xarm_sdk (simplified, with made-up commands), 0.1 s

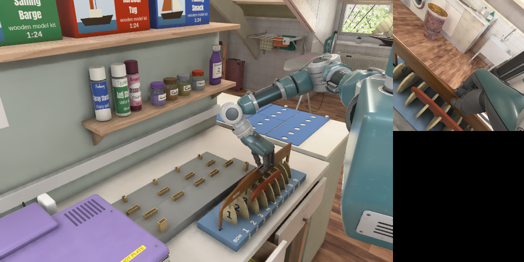R 332 -369 150, -5 -10 -99, -100 1 4, 0, tips 17 39 125, 20 55 127, 4 52 124, -12 48 122, -29 59 109. Base. Camera 146 503 686, 41 -81 -42, -89 -45 0
arm.set_servo_cartesian([331.8, -369.2, 150.4, 177.4, -5.7, -90.2])
arm.set_gripper_position(0)
arm.move_thumb(17.4, 38.5, 124.6)
arm.move_index(20.2, 54.7, 126.7)
arm.move_middle(4.5, 52.2, 123.6)
arm.move_ring(-12.3, 47.7, 121.6)
arm.move_little(-28.6, 59.5, 108.9)
base.move(0.0, 0.0, 0.0)

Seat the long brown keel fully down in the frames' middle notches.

arm.set_servo_cartesian([332.7, -369.3, 143.8, 177.4, -5.7, -90.2])
arm.set_gripper_position(2)
arm.move_thumb(16.5, 62.8, 114.3)
arm.move_index(20.0, 44.2, 122.8)
arm.move_middle(4.0, 49.2, 122.2)
arm.move_ring(-11.6, 44.4, 120.1)
arm.move_little(-28.7, 58.9, 108.9)
base.move(0.0, 0.2, 0.0)
